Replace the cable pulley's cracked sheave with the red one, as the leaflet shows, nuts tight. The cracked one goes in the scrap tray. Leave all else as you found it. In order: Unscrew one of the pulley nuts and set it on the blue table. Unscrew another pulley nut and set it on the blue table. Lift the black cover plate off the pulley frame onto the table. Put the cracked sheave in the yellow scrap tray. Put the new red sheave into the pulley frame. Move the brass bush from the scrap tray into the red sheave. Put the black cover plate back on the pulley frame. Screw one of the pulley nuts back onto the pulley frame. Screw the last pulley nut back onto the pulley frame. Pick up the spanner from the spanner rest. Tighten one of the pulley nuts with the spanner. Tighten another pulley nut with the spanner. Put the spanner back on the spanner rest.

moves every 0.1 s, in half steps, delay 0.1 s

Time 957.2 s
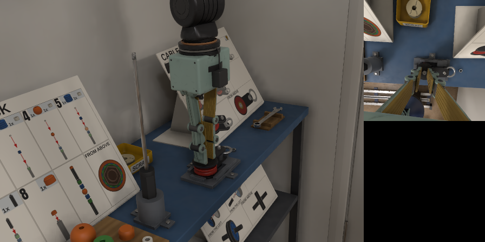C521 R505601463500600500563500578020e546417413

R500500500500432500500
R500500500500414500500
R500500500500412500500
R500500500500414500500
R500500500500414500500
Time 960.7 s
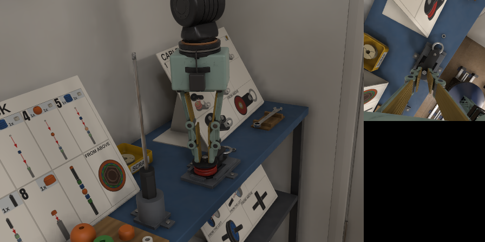C521 R506601463500600500599500487020e546417413

R500500500500476500500
R500500500500494500500
hold
R500500500500500500500
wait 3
R500500500500534500500
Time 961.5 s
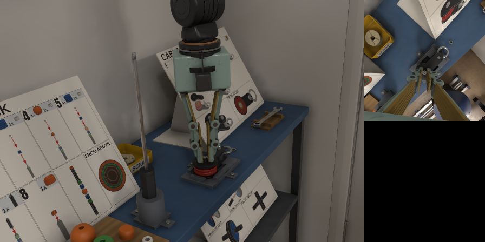C521 R506601463500600500600500505012e546417413

R500500500500568500500
R500500500500586500500
R500500500500586500500
R500500500500586500500
R500500500500586500500
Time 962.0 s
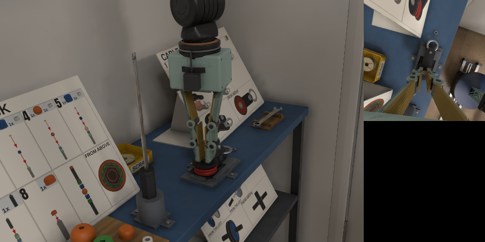C521 R506601463500600500584500446012e546417413

R500500500500586500500
R500500500500586500500
R500500500500586500500
R500500500500586500500
R500500500500586500500
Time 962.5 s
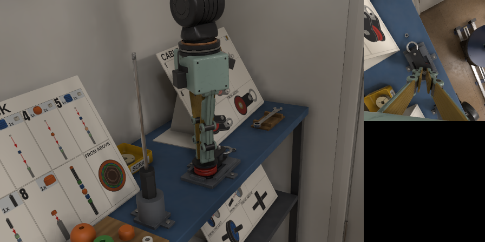C521 R506601463500600500529500404012e546417413

R500500500500586500500
R500500500500586500500
R500500500500584500500
R500500500500586500500
R500500500500586500500
